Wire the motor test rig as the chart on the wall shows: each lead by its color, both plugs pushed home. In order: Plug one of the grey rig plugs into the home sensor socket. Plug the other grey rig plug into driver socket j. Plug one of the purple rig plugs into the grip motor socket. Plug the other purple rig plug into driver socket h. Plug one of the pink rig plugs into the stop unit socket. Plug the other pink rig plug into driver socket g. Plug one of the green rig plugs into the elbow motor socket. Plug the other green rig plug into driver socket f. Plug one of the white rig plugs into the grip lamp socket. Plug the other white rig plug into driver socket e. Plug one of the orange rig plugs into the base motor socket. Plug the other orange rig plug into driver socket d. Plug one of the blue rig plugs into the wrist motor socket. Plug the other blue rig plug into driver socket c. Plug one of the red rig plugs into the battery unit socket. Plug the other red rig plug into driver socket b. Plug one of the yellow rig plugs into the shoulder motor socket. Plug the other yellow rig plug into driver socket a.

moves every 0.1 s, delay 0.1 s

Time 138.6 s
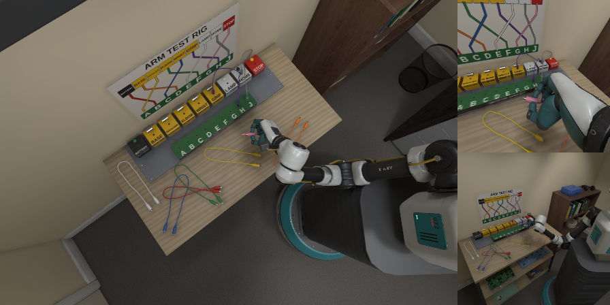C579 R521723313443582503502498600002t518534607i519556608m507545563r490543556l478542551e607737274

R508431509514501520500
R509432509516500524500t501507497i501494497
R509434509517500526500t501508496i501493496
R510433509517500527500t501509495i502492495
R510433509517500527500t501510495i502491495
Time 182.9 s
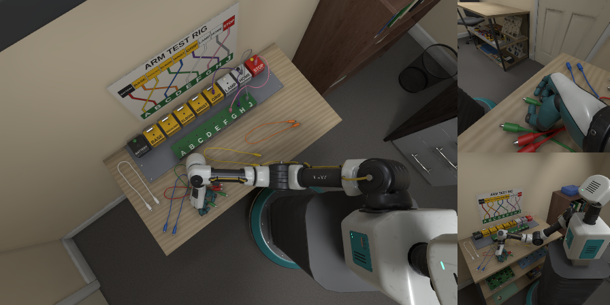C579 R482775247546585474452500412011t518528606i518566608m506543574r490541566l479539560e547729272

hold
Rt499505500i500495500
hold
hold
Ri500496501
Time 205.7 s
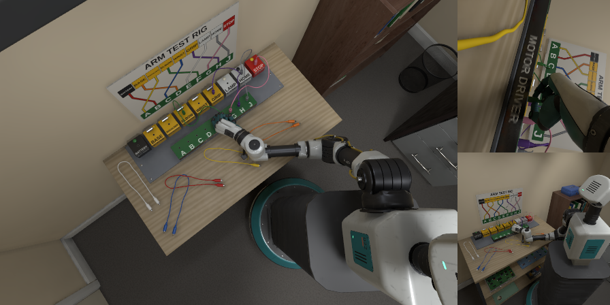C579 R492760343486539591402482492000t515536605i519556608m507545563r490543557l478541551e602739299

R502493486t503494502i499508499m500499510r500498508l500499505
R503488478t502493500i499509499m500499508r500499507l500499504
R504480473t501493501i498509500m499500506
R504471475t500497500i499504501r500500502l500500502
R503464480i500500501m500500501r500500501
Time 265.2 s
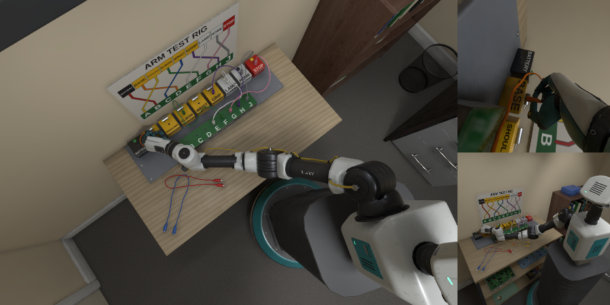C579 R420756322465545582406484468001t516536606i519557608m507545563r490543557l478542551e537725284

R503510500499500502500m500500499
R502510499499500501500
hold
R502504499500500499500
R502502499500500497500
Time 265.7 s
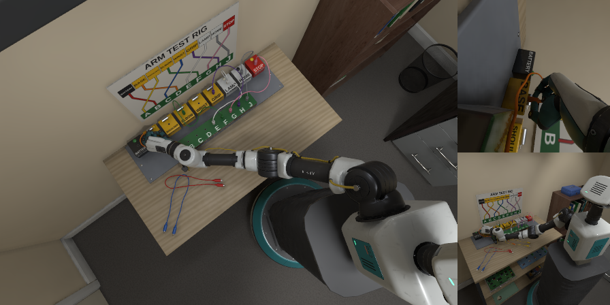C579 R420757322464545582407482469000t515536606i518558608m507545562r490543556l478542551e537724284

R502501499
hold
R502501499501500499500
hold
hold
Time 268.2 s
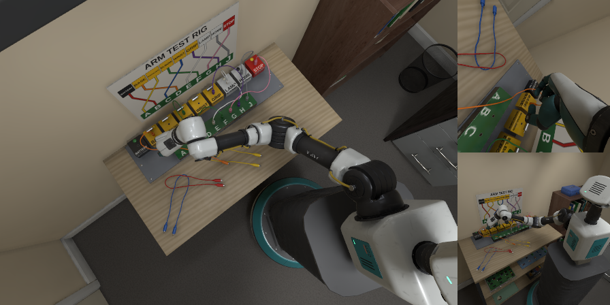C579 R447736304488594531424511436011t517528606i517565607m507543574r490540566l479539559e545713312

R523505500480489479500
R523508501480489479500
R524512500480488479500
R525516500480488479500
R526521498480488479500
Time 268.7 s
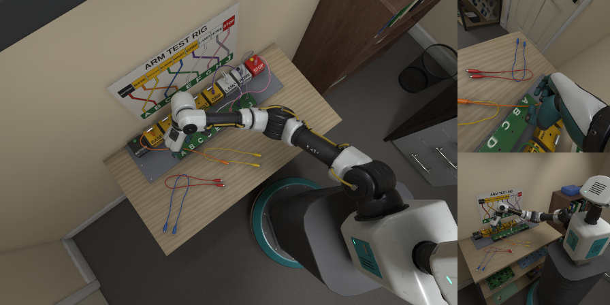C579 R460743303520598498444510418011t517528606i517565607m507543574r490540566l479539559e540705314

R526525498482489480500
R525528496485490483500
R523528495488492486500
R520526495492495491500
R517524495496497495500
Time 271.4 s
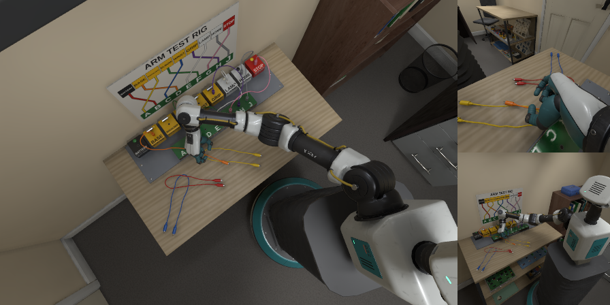C579 R483756297549585481463501407011t517528606i517565607m507543574r490540566l479539559e545710315

R523514491
R513512494
R507507497
hold
hold
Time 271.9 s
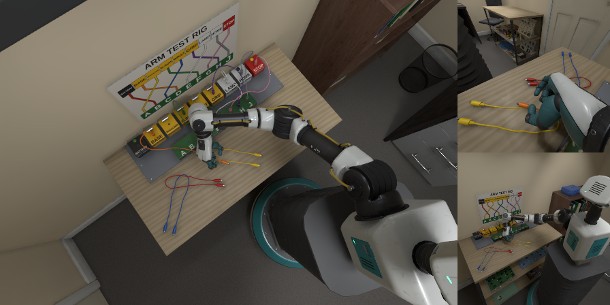C579 R491762294551584481465500406011t517528606i517565607m507543574r490540566l479539559e550711318

hold
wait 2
R501499499
R500499500
hold
hold
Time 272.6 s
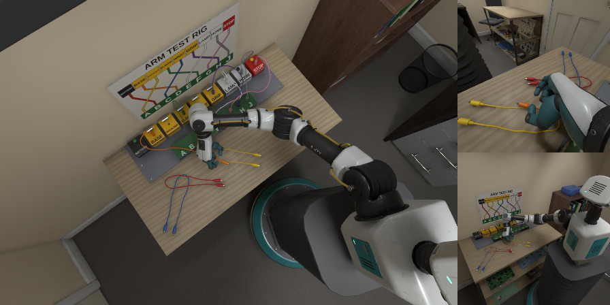C579 R490762294551584481465500406011t517528606i517565607m507543574r490540566l479539559e550712317

hold
R510511495501496503500
R517523491502492504500
R516526491501493503500
R508521492
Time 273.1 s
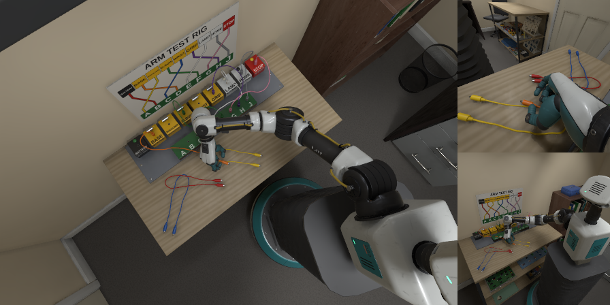C579 R495770292549586486472500404011t517528606i517565607m507543574r490540566l479539559e553715316

R502513492500500501500
R499505490
R497500488
R497500488
R499503493
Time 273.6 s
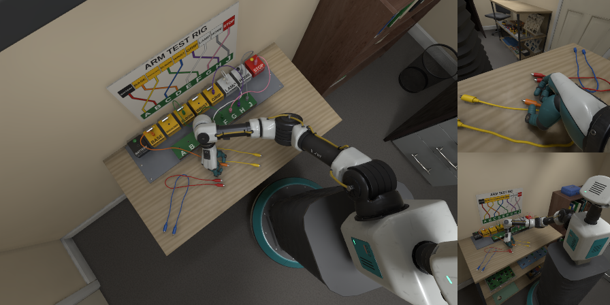C579 R494774287548586486472500404011t517528606i517565607m507543574r490540566l479539559e553719312

R501506498
R502505500
Rt499504501i500496501
R502503500
Ri500496501
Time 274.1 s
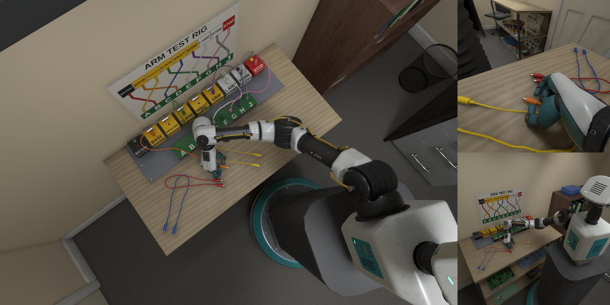C579 R494775287548587486472500404009t518530606i518563608m507543574r490540566l479539559e552719311

Rt499504500i500495500
hold
Ri500495500
Rt499498500i501496501
Ri500498501
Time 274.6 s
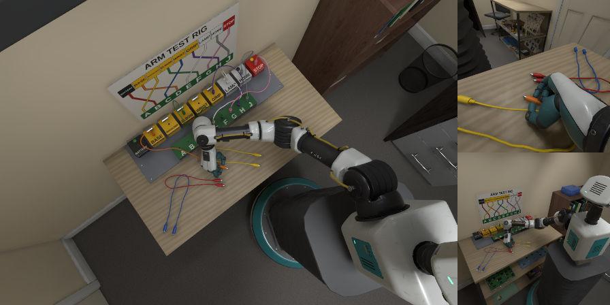C579 R494775287548587486472500404004t519532606i519557607m507543574r490540566l479539559e552719311

Rt499504499i500497499m500500499r500500499
Rt500509497i501495497m500500497r500500497l501501498
R503502500t500512495i502492495
R502496500t500511496i502491496m500500497r500500497l501500497
R502489499m500500497r500500497l500500497
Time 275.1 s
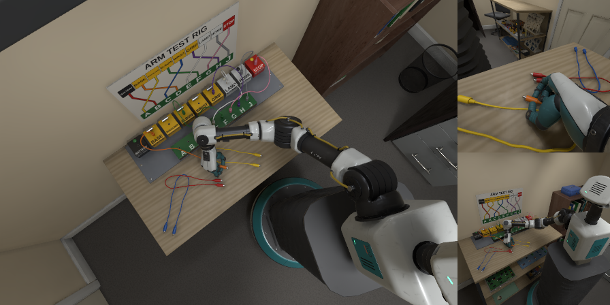C579 R494775287548587486472500404001t519534605i520556607m507543571r490540563l479539557e552719311

R502480499t500509496i500492496m500500497r500500497
R502474499t500506497i499494497m500500497r500500497l500500498
R501474500t500505498i500495498m500500497r500500497l500501498
R501479500m500500497l500501498
R501488499m500500497r500501497l500501498
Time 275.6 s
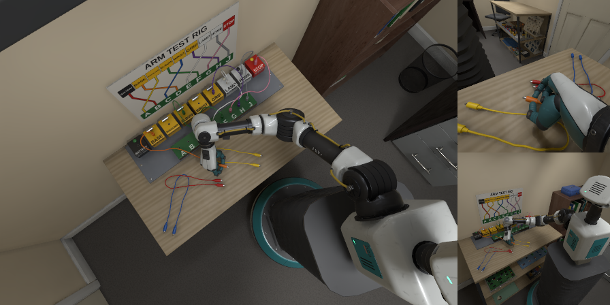C579 R494765287548587486472500404001t518534606i519556608m507544566r491540559l479540553e554715317

R501494499m500500497l500501498
hold
Rm500501498r499501499l500501499
hold
R500490502501500500500
R497475505502501500500m500501500r500502499
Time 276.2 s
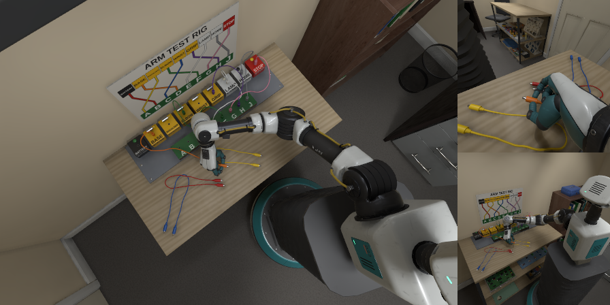C579 R494763287548586486472500404002t518534606i519556608m507544563r490541556l478542551e554714318

R494462513509504500500
R492458520518509499500
R491461526525513499500
R489466529527514501500t501506497i501494497
R488472530528514503500t501508496i501493496
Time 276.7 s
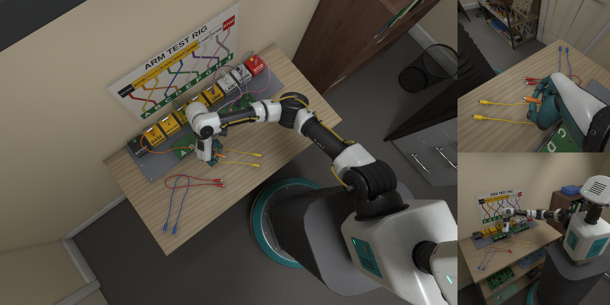C579 R489745299548587506457530415002t518534606i519556608m507545563r490543556l478542551e553701326

R487476530527515504500t501509496i501492496
R487479530527515506500t501510495i501491495
R487481530526514508500t501511495i502490495
R486484530527514510500i502490494
R486486529526514512500t502511494
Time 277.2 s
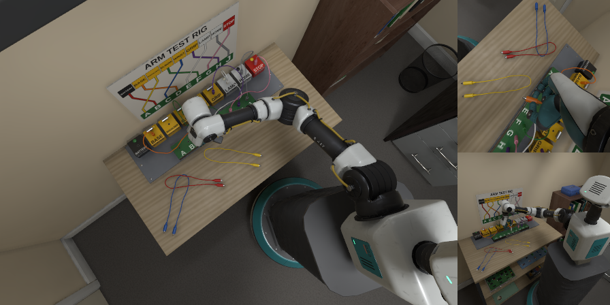C579 R482735316544583535434556450002t517534606i519556608m507545563r490543556l478542551e551700326

R487489526525513514500
R487491524525512516500
R488495520524510517500
R489497518524509519500
R491500514523508520500
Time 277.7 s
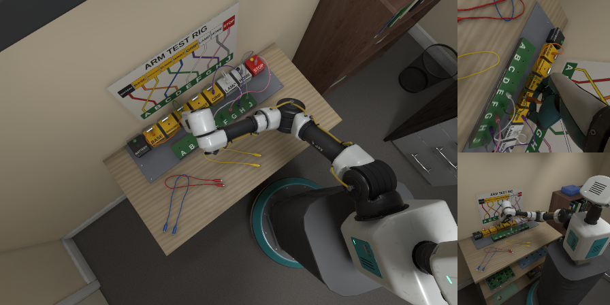C579 R474731329532574560412546490001t518534606i519556608m507545563r490543556l478542551e552709321

R492504509522507521500
R495509504521505521500
R498514499520504521500
R503521495519502521500
R507528490517501520500
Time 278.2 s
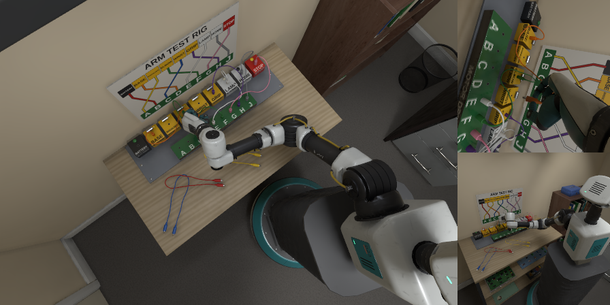C579 R471735332514558580401510510001t518534606i519556608m507545563r490543556l478542551e562725310

R511532489514499515500
R512533490509499509500
R510527494504499504500
R507517497t501508496i502493496
R504507499t501505498i501495498
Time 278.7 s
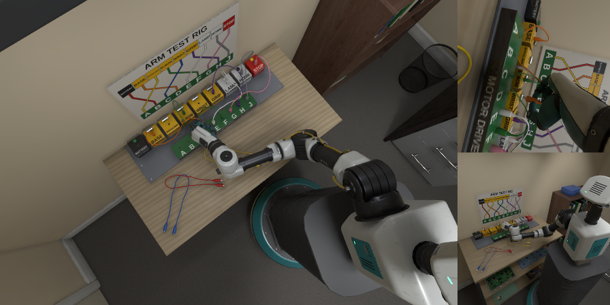C579 R475749329505548588401493509002t518534606i519556608m507545563r490543556l478542551e573734303

Rt500505498
hold
hold
R496501491502499500500
R492505485504498499500
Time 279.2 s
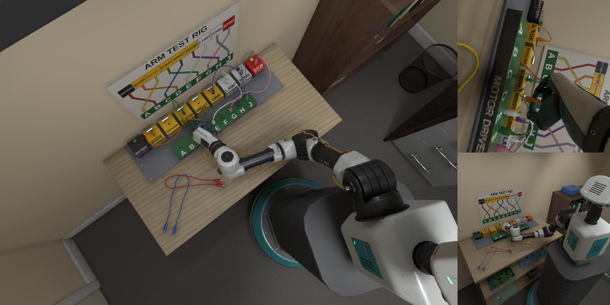C579 R475750328505547588401493509002t517534607i519556608m507545563r490543556l478542551e573735301

R494510487
R498513494
R500514499
R501513500
R503507505
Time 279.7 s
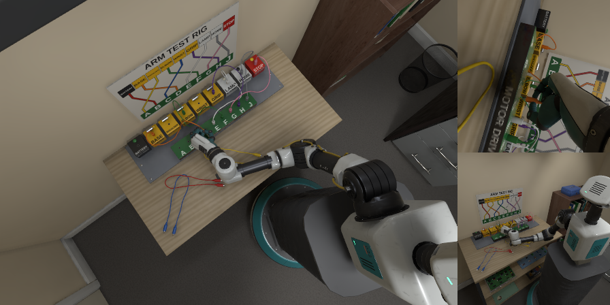C579 R473757325504545589400494508002t517534607i519556608m507545563r490543556l478542551e573738295

R505502509
R505498510
R505498508
R503499505
hold
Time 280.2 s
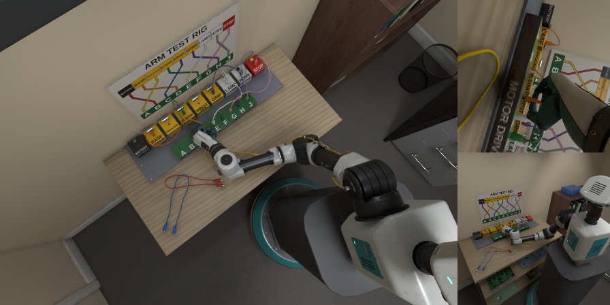C579 R475758329504545589400494507002t517534607i519556608m507545563r490543556l478542551e575736299

R501501499
R501503499
hold
Rt502507497i501494497
R501501500t502508496i501493496
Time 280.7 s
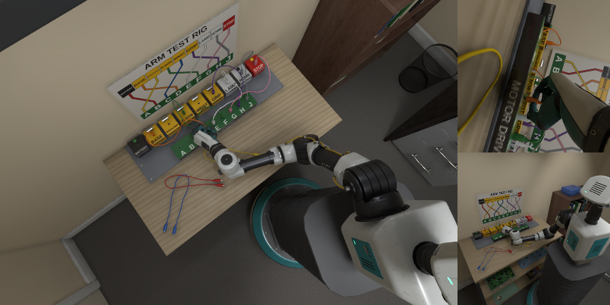C579 R475758329504545589400494507002t517534607i519556608m507545563r490543556l478542551e575737299

Rt502509496i501492496
Rt502510495i502491495
Rt502511495i502490495
Rt502511494i502490494
Rt503516491i503485491
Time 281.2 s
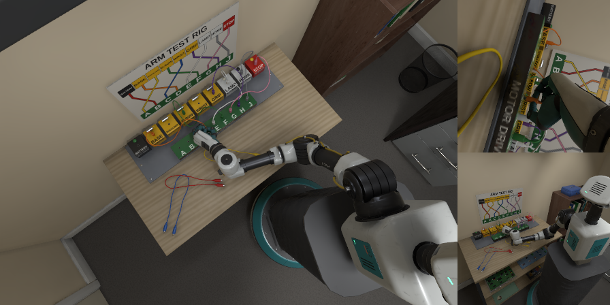C579 R475759329504545589400494507001t517534606i519556608m507545563r490543556l478542551e575737299

R502502499t503520488i504482488
R503504499500500501500i504481488
R503506499500500502500t503521487i504481487
R503508499500500502500t504520488
R502510499500500502500
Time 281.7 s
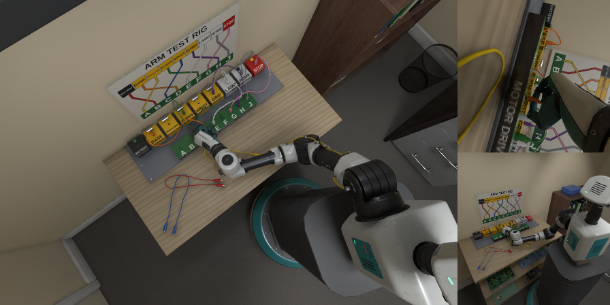C579 R475760329502545590401491507001t517535606i519557608m507545563r490543556l478542551e576737299

R502510500500500502500
R502508500
R502506500499501499500
R502504500499501497500
R502503500
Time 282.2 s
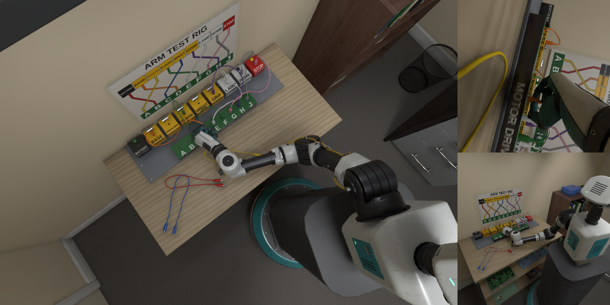C579 R475760329502545589401489508001t516535606i519557608m507545563r490543556l478542551e576737298

R502502500500500498500
R502502500500500498500
hold
hold
R502500499t504515491i503484490
R502498498t501505497i501494497
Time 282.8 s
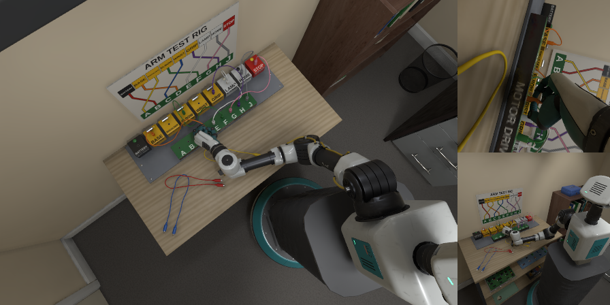C579 R475760329503545589401491507001t517535606i519557608m507545563r490543556l478542551e576737299

R502496493t500499500i500501500
R502493486t499496501i499503500
R501487479t499494501i499504499
R499481472t500494500i499508499m500499505r500498504l500498504
R495474460495500501500i500506500m500498507l500499503
